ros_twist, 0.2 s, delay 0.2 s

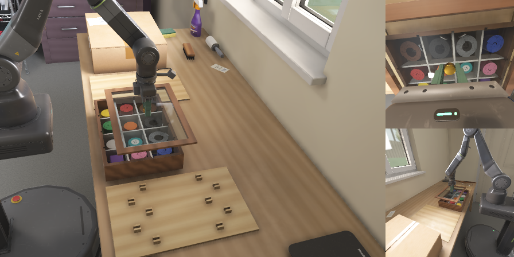R 500 -68 131, 1 0 -100, -2 -100 0, 27. Base. Camera 290 -1059 853, 29 73 -62, 95 -31 8

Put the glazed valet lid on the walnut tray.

twist: {linear: {x: -0.053, y: -0.001, z: -0.049}, angular: {x: 0.00, y: 0.00, z: 0.00}}
gripper: {position: 0.000}
cmd_vel: {linear: {x: 0.000, y: 0.000}, angular: {z: 0.00}}
